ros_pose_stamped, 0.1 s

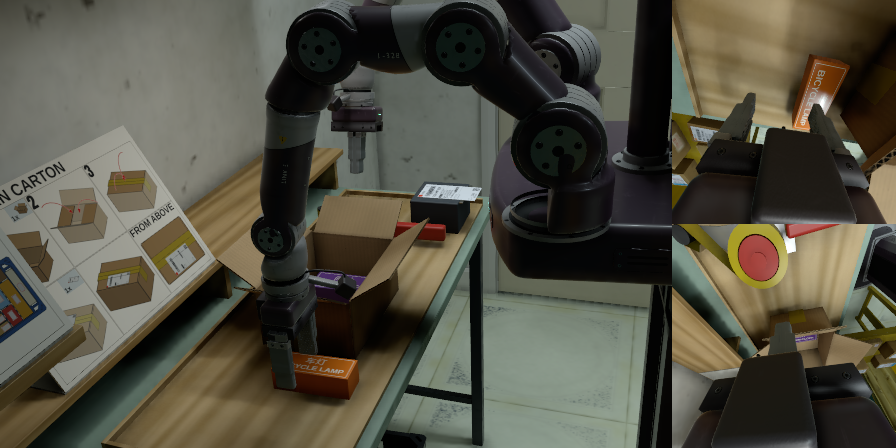R 453 -320 212, 2 26 -97, -99 11 1, 0. L 429 191 90, 0 0 -100, -7 -100 0, 77. Base. Camera 69 1061 740, 28 -87 -41, -96 -26 -9
right_pose: {position: {x: 0.4528, y: -0.3196, z: 0.2115}, orientation: {x: -0.661, y: 0.739, z: 0.091, w: 0.094}}
right_gripper: {position: 0.0000}
left_pose: {position: {x: 0.4294, y: 0.1906, z: 0.0903}, orientation: {x: -0.999, y: 0.037, z: 0.002, w: 0.001}}
left_gripper: {position: 0.0772}
base: {forward: 0.0000, left: 0.0000, turn_left: 0.000}

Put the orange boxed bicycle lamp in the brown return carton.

right_pose: {position: {x: 0.4522, y: -0.3196, z: 0.2118}, orientation: {x: -0.661, y: 0.739, z: 0.091, w: 0.094}}
left_pose: {position: {x: 0.4257, y: 0.1653, z: 0.1097}, orientation: {x: -0.999, y: 0.037, z: 0.003, w: -0.001}}
base: {forward: 0.0001, left: -0.0001, turn_left: 0.000}
